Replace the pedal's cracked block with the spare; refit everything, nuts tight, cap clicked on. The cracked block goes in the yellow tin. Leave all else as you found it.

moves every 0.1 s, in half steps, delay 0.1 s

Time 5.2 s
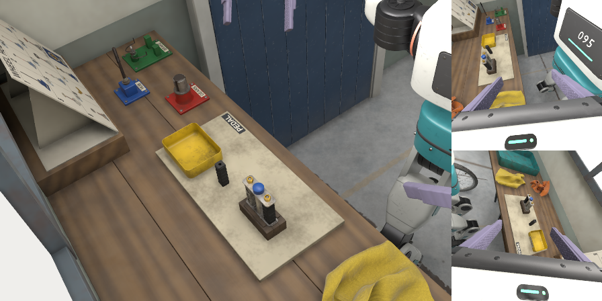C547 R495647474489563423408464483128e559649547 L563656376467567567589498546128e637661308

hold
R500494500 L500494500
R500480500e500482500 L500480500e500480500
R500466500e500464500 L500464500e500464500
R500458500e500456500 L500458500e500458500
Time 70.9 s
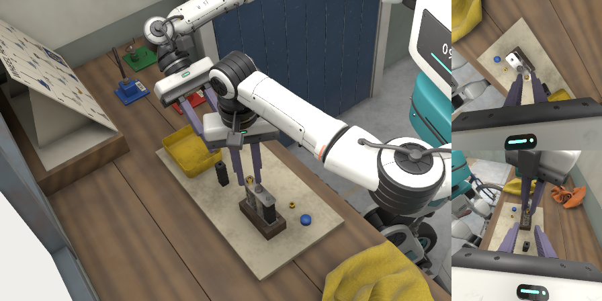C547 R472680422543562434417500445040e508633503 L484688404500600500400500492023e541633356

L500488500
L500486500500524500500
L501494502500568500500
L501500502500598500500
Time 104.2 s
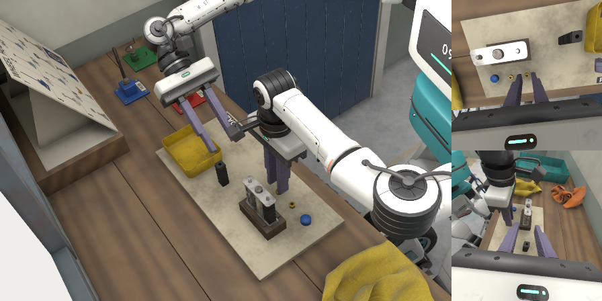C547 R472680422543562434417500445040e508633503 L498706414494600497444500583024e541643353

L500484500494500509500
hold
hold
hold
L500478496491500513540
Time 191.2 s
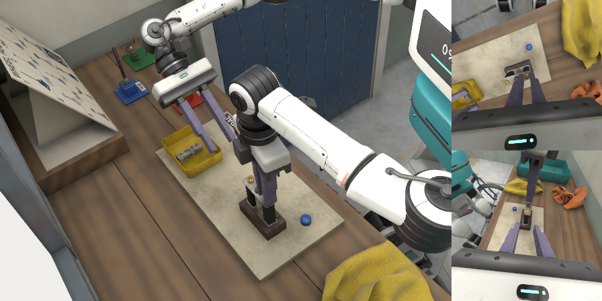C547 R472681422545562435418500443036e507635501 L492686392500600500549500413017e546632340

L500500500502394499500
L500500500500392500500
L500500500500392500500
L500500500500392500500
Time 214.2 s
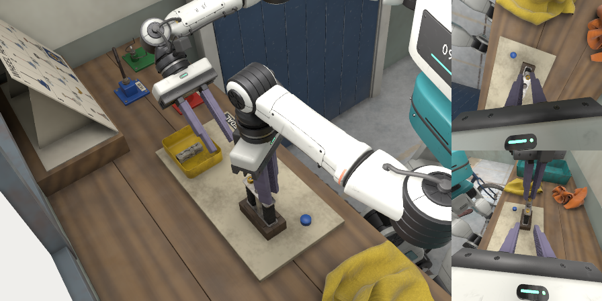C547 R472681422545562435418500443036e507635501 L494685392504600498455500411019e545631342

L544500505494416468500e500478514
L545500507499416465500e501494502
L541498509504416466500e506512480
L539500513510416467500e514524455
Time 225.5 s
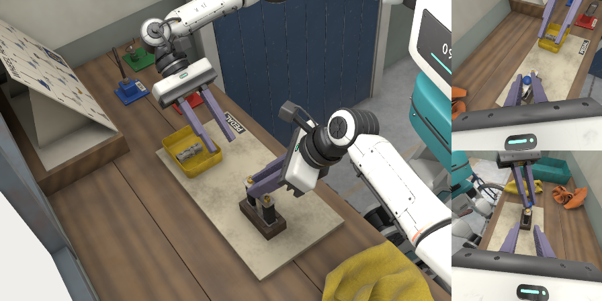C547 R472681422545562435418500443036e507635501 L486687399437575522533500595022e561642316

L500500500498500501510
hold
hold
hold
hold
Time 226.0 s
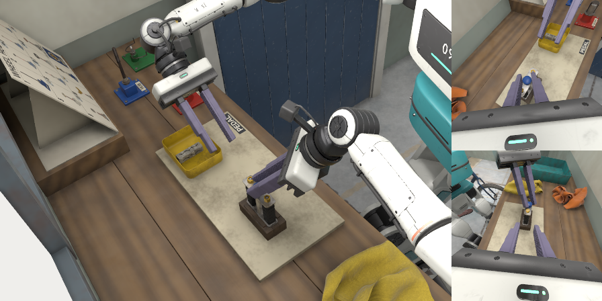C547 R472681422545562435418500443036e507635501 L486687399437574521533501595032e561642316

hold
L499498498501500497500
L499486498496500486500
L502476499489500472500
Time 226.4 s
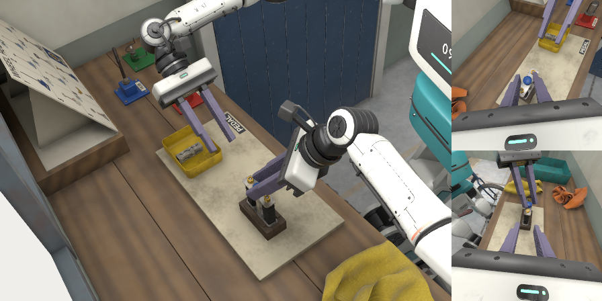C547 R472681422545562435418500443036e507635501 L486687398438576521533500595032e561642317

L504484500481498453500
L506496498478498436500
L507500500478500433500
L509498499480500439500
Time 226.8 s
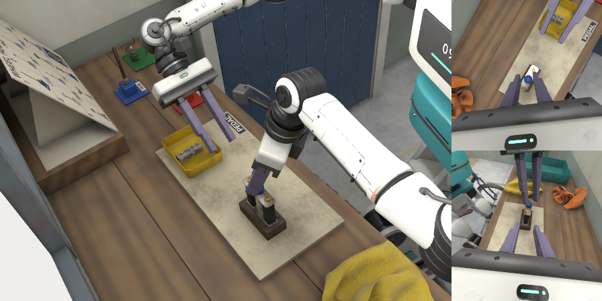C547 R472681422545562435418500443036e507635501 L487684398472596509532500595032e552632329

L508498497483500451500
L503498498491500475500
hold
L500500496498498501500
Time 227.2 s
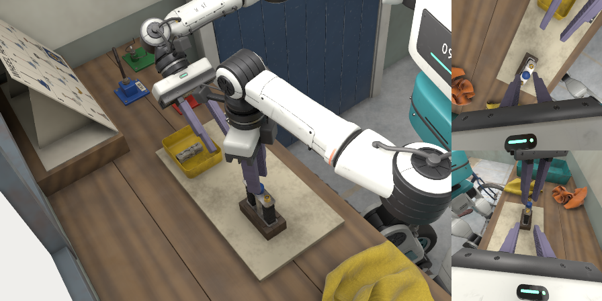C547 R472681422545562435418500443036e507635501 L488683398501600500533500594032e543628348

hold
L498500501500500500468
hold
hold
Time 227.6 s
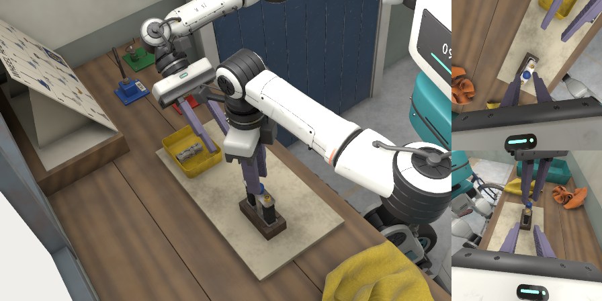C547 R472681422545562435418500443036e507635501 L488683398501600500533500594032e543628349

hold
hold
hold
L500504500
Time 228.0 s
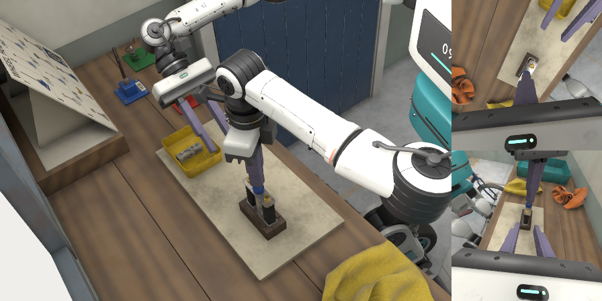C547 R472681422545562435418500443036e507635501 L488683398500600500533500594000e543628349

L500512500
L502520499
L503520498
L503516498499500498500
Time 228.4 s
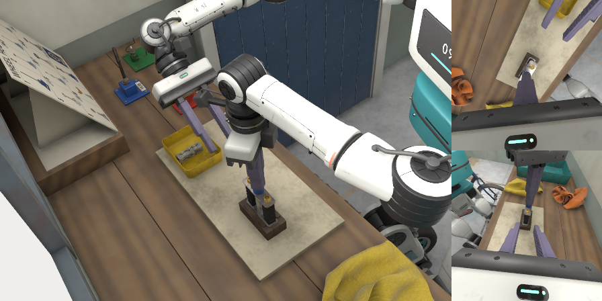C547 R472681422545562435418500443036e507635501 L488686398500600500533500595000e543629348

L505524497497500495500
L507530496
L508534495498500494500
L510540494497500492500
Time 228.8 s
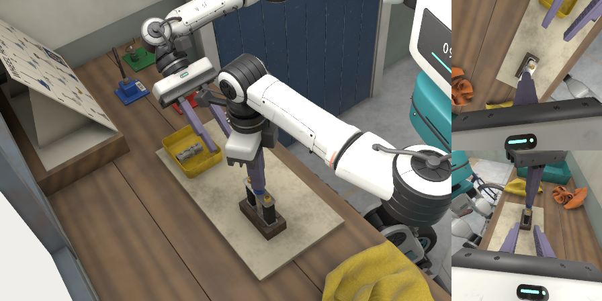C547 R472680422545562435418500443036e507635501 L489686398500600499533501595000e543629348

hold
L508536495
L504524495500500496500
L501510497501500497500
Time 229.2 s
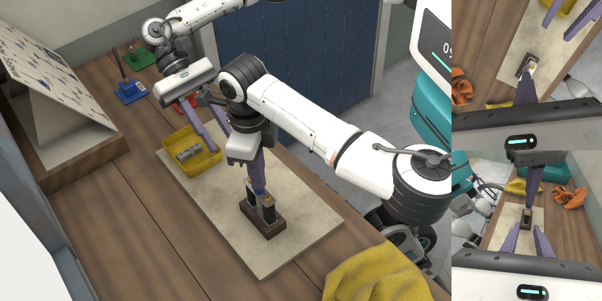C547 R472680422545562435418500443036e507635501 L489686398501600499533501595000e543629349

L499498498500500500500
L499488498
L499486498
L498492501500500500500
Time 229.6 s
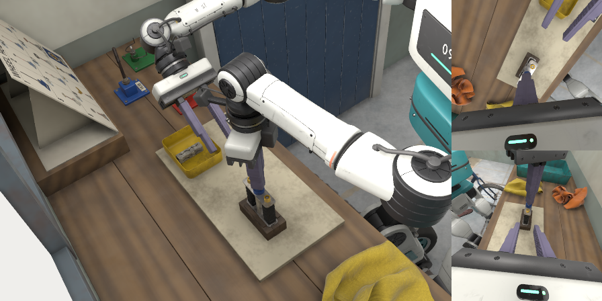C547 R472681422545562435418500443036e507635501 L488685398500600499533501595000e543629348

hold
L500500500
L500500500500500500532
hold
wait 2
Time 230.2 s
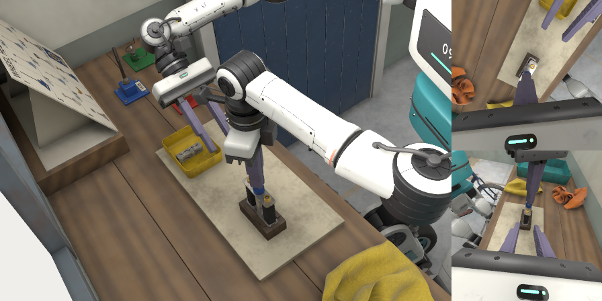C547 R472680422545562435418500443036e507635501 L488684398500600499533500595000e543628349

hold
hold
L500504500
L500512500
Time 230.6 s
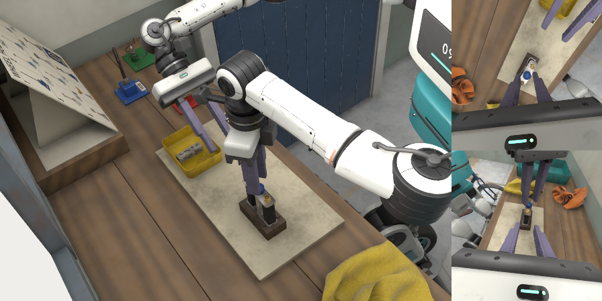C547 R472680422545562435418500443036e507635501 L488684398500600499533500595032e543628349

L502518499
L500522500
L500520500
hold
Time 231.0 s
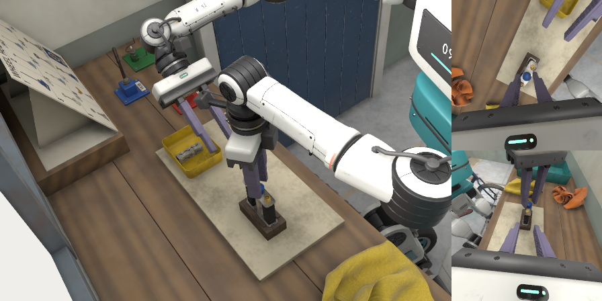C547 R472680422545562435418500443036e507635501 L488687398500600499533501595032e543630348

L500502500
hold
hold
L500500500501500502468
hold
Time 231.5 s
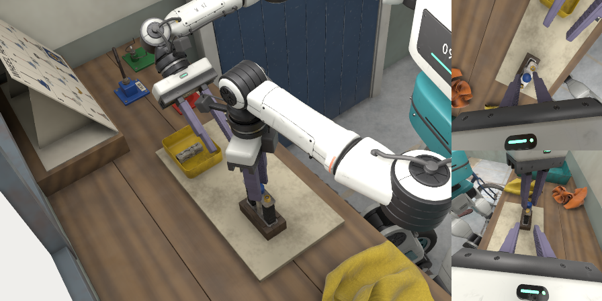C547 R472681422545562435418500443036e507635501 L488689398500600499533500595032e543631348

hold
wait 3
L500498500
L500494500
L501490502
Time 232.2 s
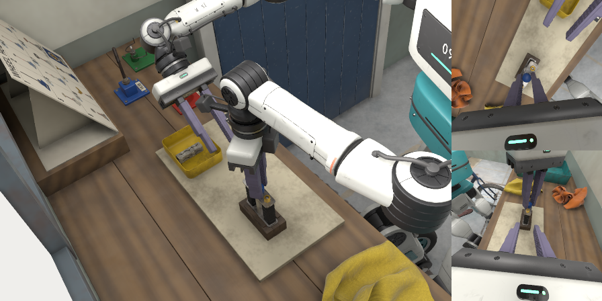C547 R472681422545562435418500443036e507635501 L488689398499600500532500595022e543631347

hold
hold
L500498500502500499500
hold
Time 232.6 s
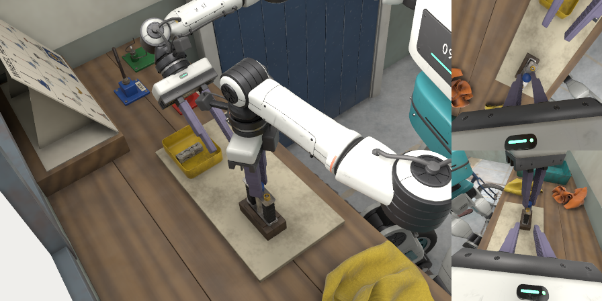C547 R472681422545562435418500443036e507635501 L488688398499600500533500595022e543630347

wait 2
L500502500
L500506500
hold
L501506502
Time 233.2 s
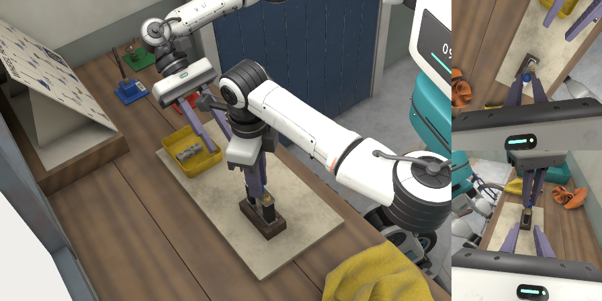C547 R472680422545562435418500443036e507635501 L488688398499600501532500595022e543631347

hold
hold
L501506502499500498518
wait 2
L500506500500500500500
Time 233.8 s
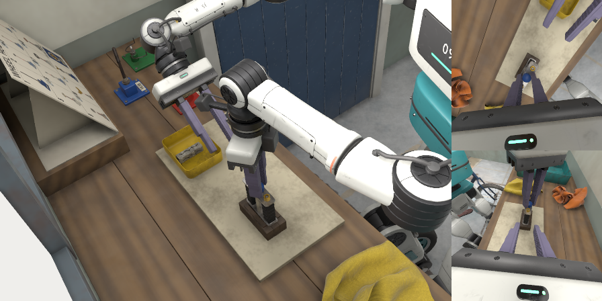C547 R472681422545562435418500443036e507635501 L488688398500600500532500595022e543630347

hold
hold
L503486501501500502500
L504462500502500503500
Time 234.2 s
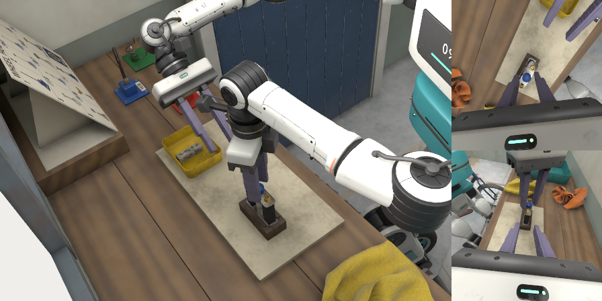C547 R472681422545562435418500443036e507635501 L488688398500600500532500595040e543631347

L511446495504500514500
L524446489511500531500
L535448485515500542500
L544450484519500547500
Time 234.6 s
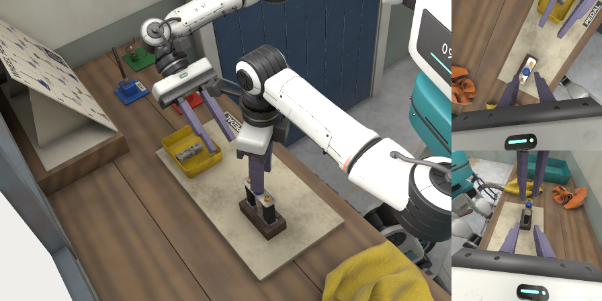C547 R472681422545561435418500443036e507635501 L491679397487599504532500595040e548627338

L544452486518500550500
L542456487518500546500
L537464491513502535500
L520482494506502517500
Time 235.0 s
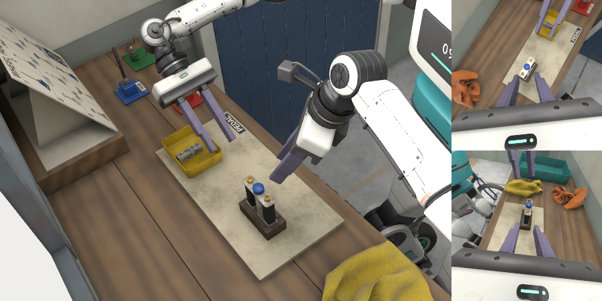C547 R472680422545562435418500443036e507635501 L500668394452586516532500595040e563627316

hold
hold
hold
L501500502500500500500
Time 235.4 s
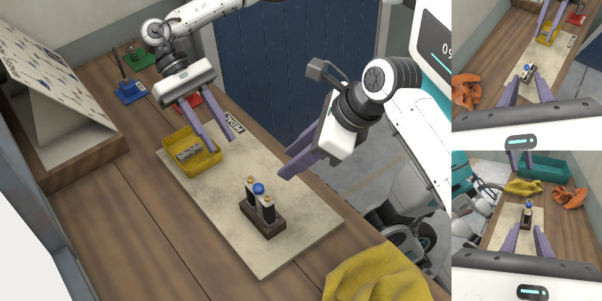C547 R472681422545562435418500443036e507635501 L502666393445582519533500594040e567628312

hold
hold
hold
hold
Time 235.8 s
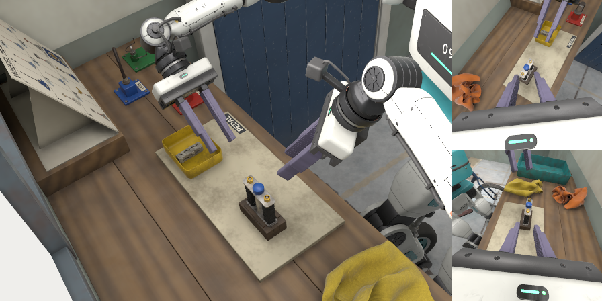C547 R472681422545562435418500443036e507635501 L503666393445582519533500595040e567628312

hold
hold
hold
hold
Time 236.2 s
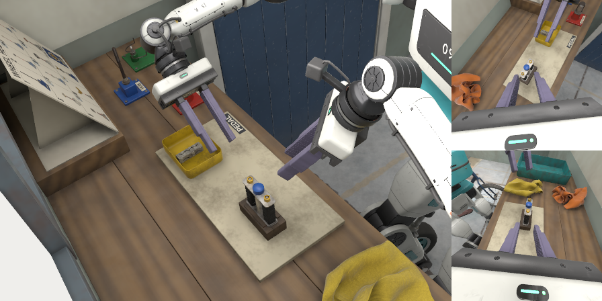C547 R472681422545562435418500443036e507635501 L503666393445582519533500594040e567628312

hold
hold
hold
hold
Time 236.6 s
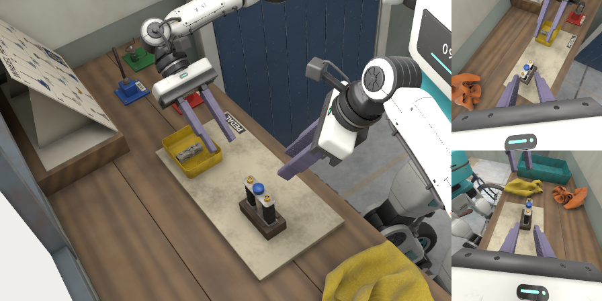C547 R472681422545562435418500443036e507635501 L503666393445582519533500594040e567628312

done
